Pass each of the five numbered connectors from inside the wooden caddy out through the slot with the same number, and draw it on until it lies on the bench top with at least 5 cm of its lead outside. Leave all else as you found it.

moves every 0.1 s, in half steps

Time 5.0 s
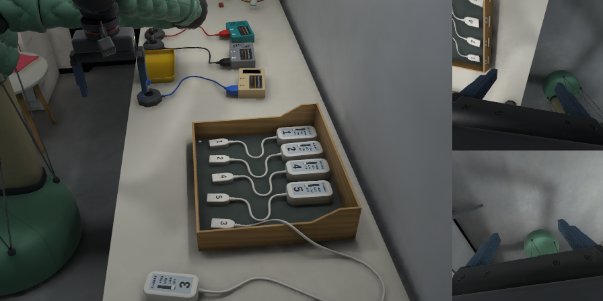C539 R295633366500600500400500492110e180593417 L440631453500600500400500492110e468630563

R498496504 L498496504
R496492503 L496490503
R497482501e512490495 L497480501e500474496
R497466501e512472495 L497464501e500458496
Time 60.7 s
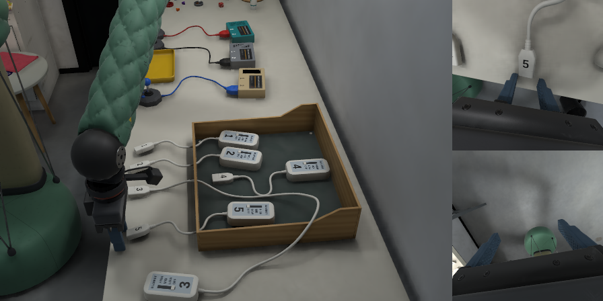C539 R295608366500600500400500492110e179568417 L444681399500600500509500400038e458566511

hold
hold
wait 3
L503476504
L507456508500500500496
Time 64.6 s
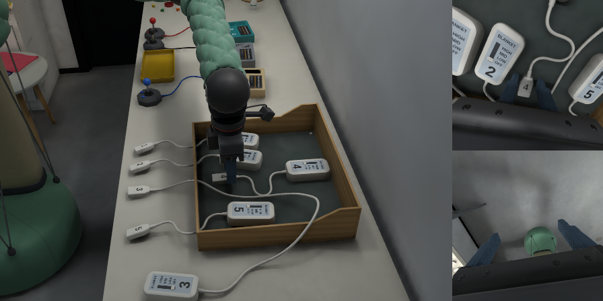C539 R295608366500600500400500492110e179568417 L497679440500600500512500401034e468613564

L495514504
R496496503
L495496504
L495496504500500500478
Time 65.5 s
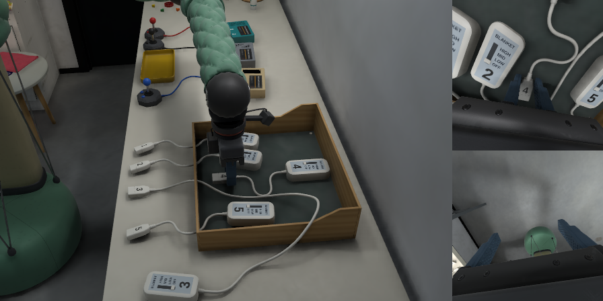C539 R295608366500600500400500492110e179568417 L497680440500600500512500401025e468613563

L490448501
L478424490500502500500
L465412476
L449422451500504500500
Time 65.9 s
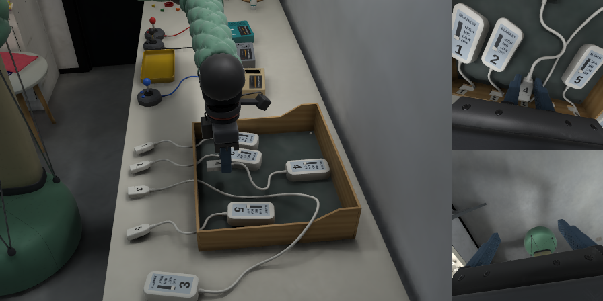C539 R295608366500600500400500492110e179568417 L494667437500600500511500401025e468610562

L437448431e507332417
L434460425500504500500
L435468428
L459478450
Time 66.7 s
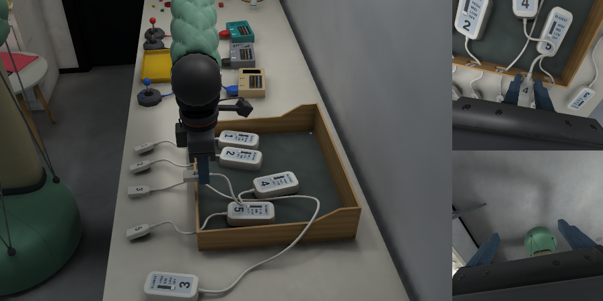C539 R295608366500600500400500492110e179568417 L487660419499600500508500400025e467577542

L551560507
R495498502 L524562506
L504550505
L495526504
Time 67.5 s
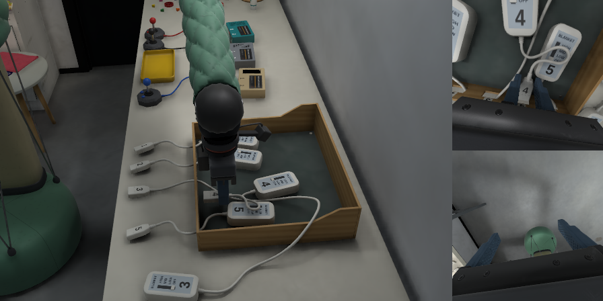C539 R295608366500600500400500492110e179568417 L494674419500600500508500400025e466577538

hold
L494498503
L485504503
L474506502
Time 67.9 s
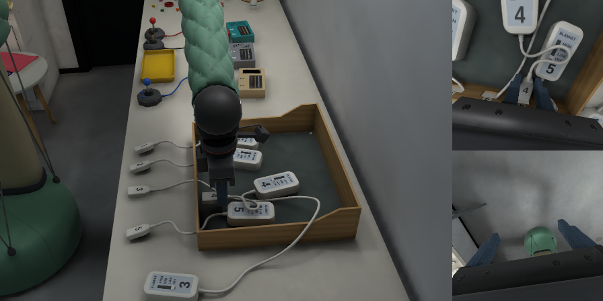C539 R295608366500600500400500492110e179568417 L493675419500600500508500400025e466577537

L462502499
L457498499
L461496501
L473496503500500500510
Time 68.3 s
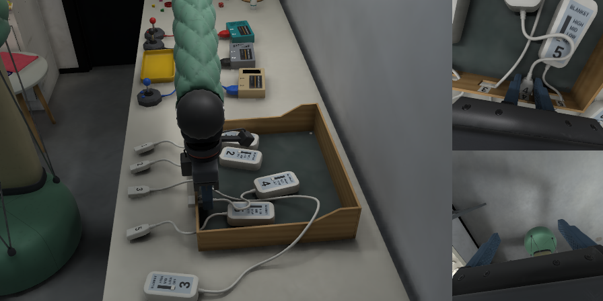C539 R295608366500600500400500492110e179568417 L485676418500600500508500400025e466577537

hold
hold
hold
hold
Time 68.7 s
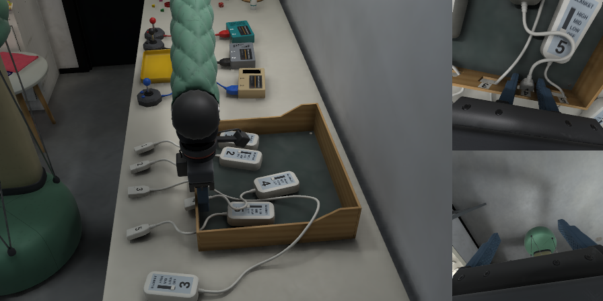C539 R295608366500600500400500492110e179568417 L484676418500600500508500400035e466577537

hold
L498480504
L503456504
L503440504
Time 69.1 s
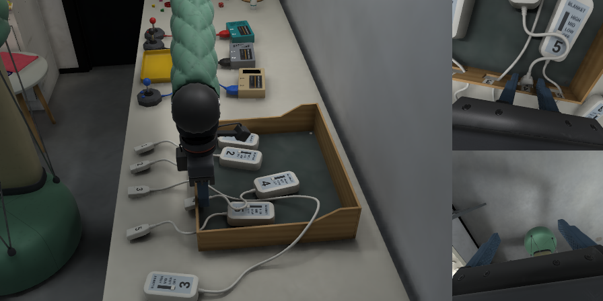C539 R295608366500600500400500492110e179568417 L484671418500600500508500400035e466577539

L495440504e498494495
L476456503500500500515e497490489
L452480501e495484479
L447504501
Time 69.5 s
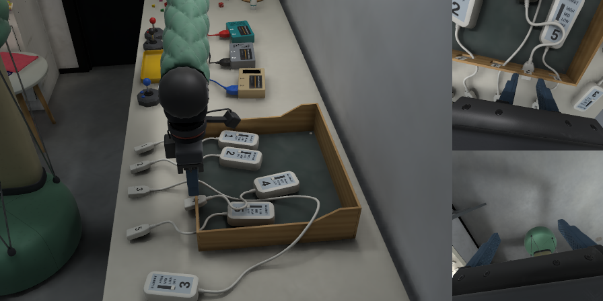C539 R295608366500600500400500492110e179569417 L478665418500600500508500400035e467577541

L464530503
L485534503
L496516503
hold
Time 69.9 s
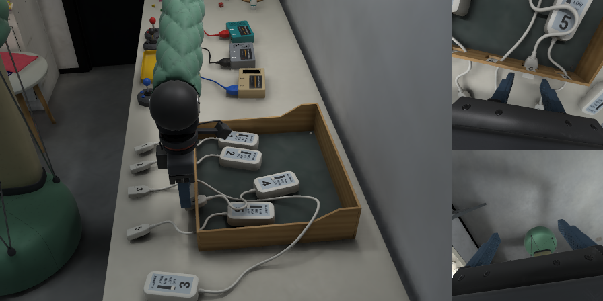C539 R295608366500600500400500492110e179568417 L475671418500600500508500400050e466577540

hold
hold
hold
hold
hold
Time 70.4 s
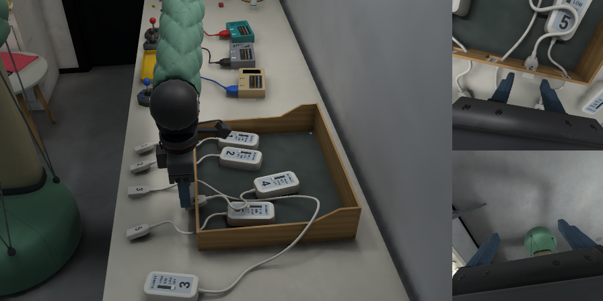C539 R295608366500600500400500492110e179568417 L475671418500600500508500400050e466577540

hold
hold
L499494506
hold
hold
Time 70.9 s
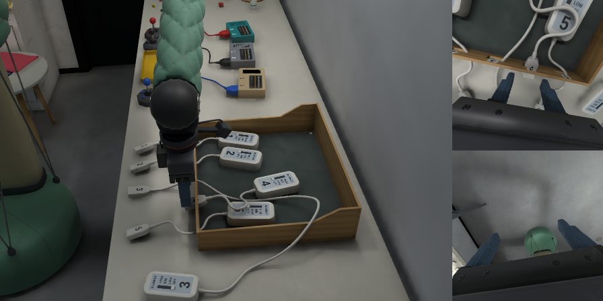C539 R295608366500600500400500492110e179568417 L475670418500600500508500400050e467577540

hold
L501510503
L502524501
L504530502
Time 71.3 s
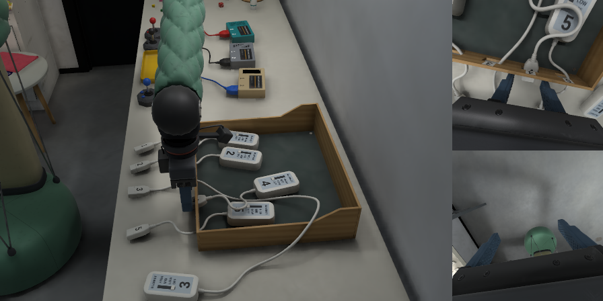C539 R295608366500600500400500492110e179568417 L476674418500600500508500400050e466577539

L504526502
L501516503
hold
hold
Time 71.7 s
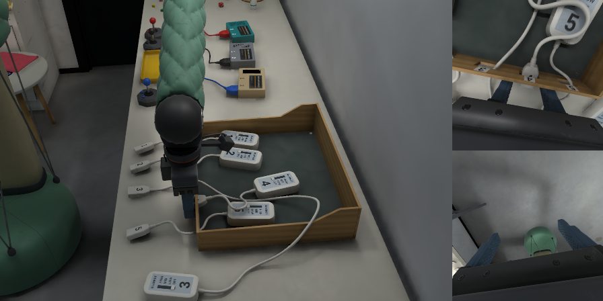C539 R295608366500600500400500492110e179568417 L476678418500600500508500400050e466576537

L497494505500500500462
hold
hold
hold
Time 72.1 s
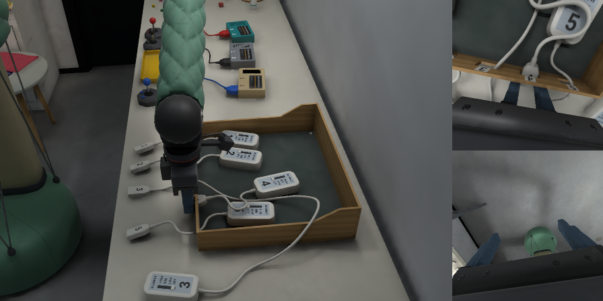C539 R295608366500600500400500492110e179568417 L476678418500600500508500400025e466576537

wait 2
L495494504
L480492503
L461490504
L443492500
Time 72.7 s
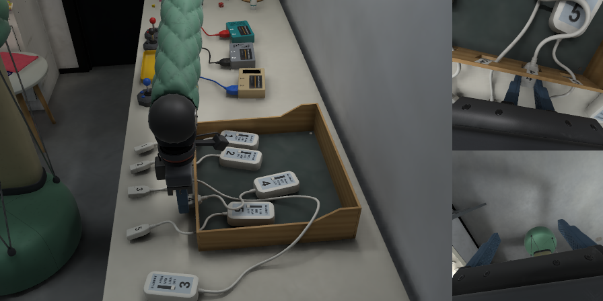C539 R295608366500600500400500492110e179568417 L472677418500600500508500400025e466576537

L429496500
L420500497
L420504497
L421508495e490482456
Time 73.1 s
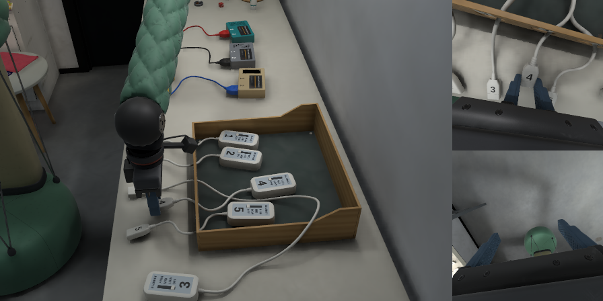C539 R295608366500600500400500492110e179568417 L457678417500600500508500400025e465573534

L424510497e490486456
L435508498e488482455
L448504499499500502513
L468500500
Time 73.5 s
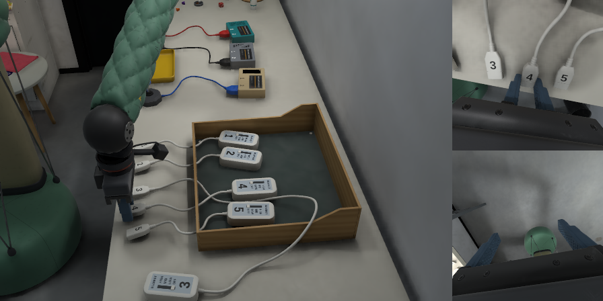C539 R295608366500600500400500492110e179568417 L443681416500600500508500400025e464571529

hold
hold
hold
hold
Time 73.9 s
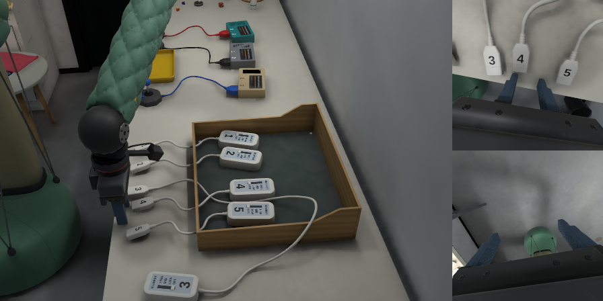C539 R295608366500600500400500492110e179568417 L442681416499600500508500400038e464570529

hold
L498476504
L498456504501500498532
L498430504
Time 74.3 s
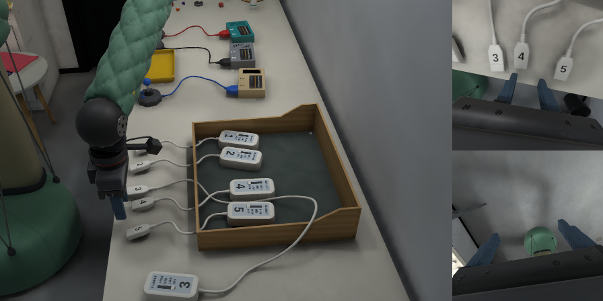C539 R295608366500600500400500492110e179568417 L442676416500600500508500400050e464570530

L499416506
L498404512
L497402519
L498418517
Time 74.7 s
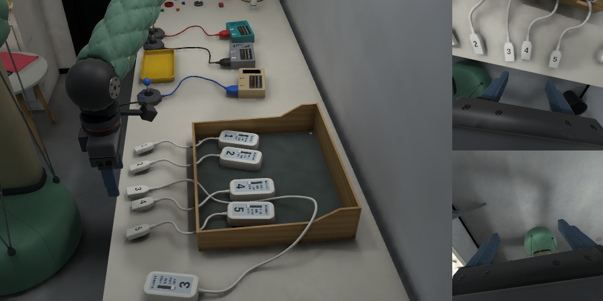C539 R295608366500600500400500492110e179568417 L442657418500600500508500400070e465569538

L498442512500500500500
L498468508
hold
hold
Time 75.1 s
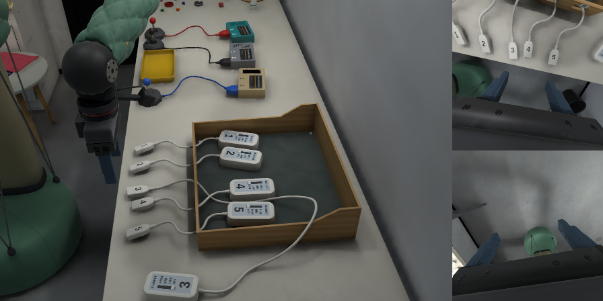C539 R295608366500600500400500492110e179569417 L442652419500600500508500400070e465570541

hold
hold
hold
hold
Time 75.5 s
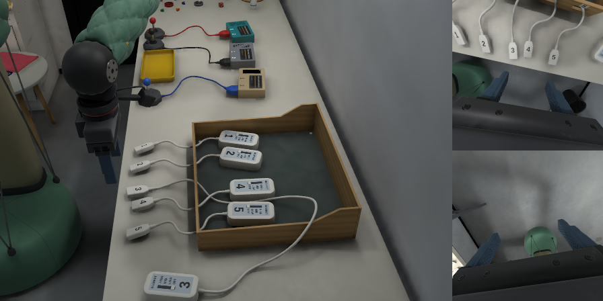C539 R295608366500600500400500492110e179568417 L442652419500600500508500400070e465570541

hold
hold
hold
hold
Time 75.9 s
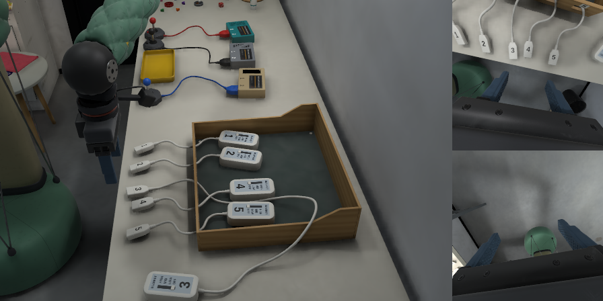C539 R295608366500600500400500492110e179568417 L442652419500600500508500400070e465570541

done
